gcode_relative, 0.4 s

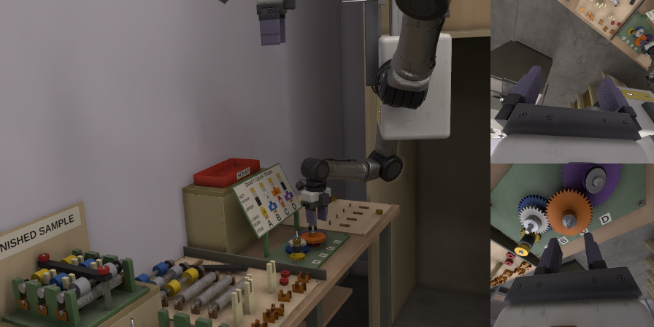R 291 -145 109, 0 0 -100, -67 -74 0, 40. L 327 461 729, 0 0 -100, 0 -100 0, 94. Base. Camera 173 1678 756, 18 -95 -23, -98 -17 -7

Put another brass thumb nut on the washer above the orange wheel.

T1 G91 G1 X-40.8 Y-64.9 Z-8.3 A0.0 B0.0 C16.0 S39.6
